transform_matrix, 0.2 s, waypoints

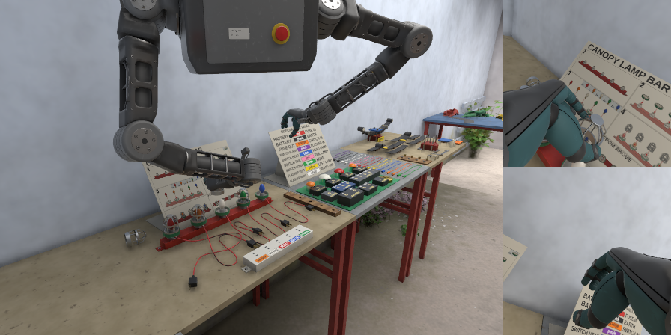R 318 -273 326, 57 10 -82, 80 15 58, 42, tips 15 18 124, 24 75 126, 6 75 125, -10 40 66. L 211 65 174, 81 -14 -57, -17 -99 1, 29, tips 14 -16 124, 14 -76 125, 6 -45 63, -11 -43 55. Base. Camera -821 251 588, 90 -28 -32, -31 -95 -2
right matrix: -0.178 0.804 0.568 0.318 0.984 0.149 0.098 -0.273 -0.006 0.576 -0.817 0.326; gripper: 0.042; thumb: 0.015 0.018 0.124; index: 0.024 0.075 0.126; middle: 0.006 0.075 0.125; ring: -0.010 0.040 0.066
left matrix: 0.558 -0.166 0.813 0.211 -0.090 -0.986 -0.140 0.065 0.825 0.005 -0.565 0.174; gripper: 0.029; thumb: 0.014 -0.016 0.124; index: 0.014 -0.076 0.125; middle: 0.006 -0.045 0.063; ring: -0.011 -0.043 0.055
base: 0.000 0.000 0.000

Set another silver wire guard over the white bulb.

right matrix: -0.179 0.804 0.567 0.318 0.984 0.149 0.100 -0.272 -0.004 0.576 -0.817 0.326
left matrix: 0.549 -0.106 0.829 0.218 -0.052 -0.994 -0.092 0.051 0.834 0.008 -0.551 0.169; gripper: 0.014; thumb: 0.015 -0.038 0.120; index: 0.017 -0.054 0.121
